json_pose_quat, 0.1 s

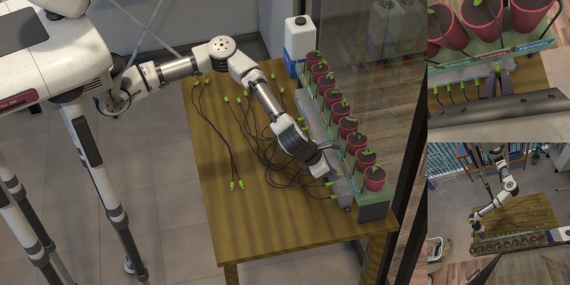R 729 -463 119, 54 -19 -82, -33 -95 0, 12. Base. Camera 37 -1233 1335, 27 64 -72, 88 -47 -10
{"arm": {"position": [0.729, -0.463, 0.119], "rotation": [0.049, 0.942, -0.157, 0.293], "gripper": 0.012}, "base": [0.000, 0.000, 0.000]}

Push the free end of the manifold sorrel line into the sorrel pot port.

{"arm": {"position": [0.736, -0.466, 0.120], "rotation": [0.050, 0.942, -0.157, 0.294], "gripper": 0.000}}
